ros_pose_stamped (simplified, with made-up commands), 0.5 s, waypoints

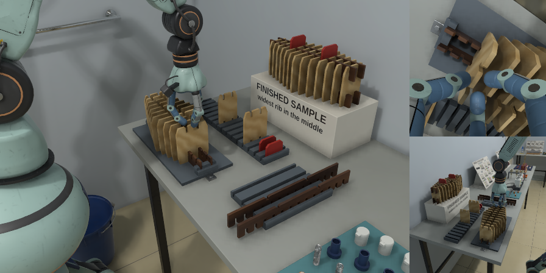R 356 -105 133, -1 -2 -100, 25 97 -2, 18, tips 0 -17 146, 15 8 146, -15 8 146. Base. Camera -194 -730 579, 59 62 -52, 70 -71 -5
pose: {position: {x: 0.3559, y: -0.1045, z: 0.1327}, orientation: {x: -0.125, y: -0.992, z: 0.009, w: 0.006}}
gripper: {position: 0.0179}
thumb: {thumb_x: 0.0000, thumb_y: -0.0173, thumb_z: 0.1464}
index: {index_x: 0.0148, index_y: 0.0081, index_z: 0.1465}
middle: {middle_x: -0.0146, middle_y: 0.0082, middle_z: 0.1463}
base: {forward: 0.0000, left: 0.0000, turn_left: 0.000}

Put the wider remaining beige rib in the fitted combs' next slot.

pose: {position: {x: 0.4334, y: -0.1405, z: 0.1527}, orientation: {x: -0.125, y: -0.992, z: 0.010, w: 0.005}}
gripper: {position: 0.0182}
thumb: {thumb_x: 0.0000, thumb_y: -0.0169, thumb_z: 0.1464}
index: {index_x: 0.0147, index_y: 0.0082, index_z: 0.1464}
middle: {middle_x: -0.0143, middle_y: 0.0083, middle_z: 0.1461}
base: {forward: -0.0002, left: -0.0003, turn_left: 0.000}
